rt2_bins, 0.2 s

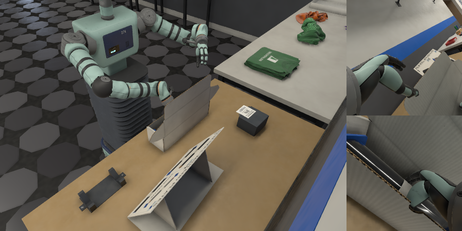R 544 3 852, 10 10 -99, 99 0 10, 67, tips 10 0 105, 18 79 105, 4 80 105. L 561 121 1145, 39 -53 -75, -66 41 -63, 65, tips 13 0 105, 18 -78 106, 3 -78 105. Base. Camera 1113 -639 1705, -50 52 -69, 73 69 -1

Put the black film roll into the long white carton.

0 128 128 149 128 128 128 39 129 128 128 128 128 128 128 128 128 143 100 135 133 127 129 49 128 128 128 128 128 128 128 128 128 128 128 128
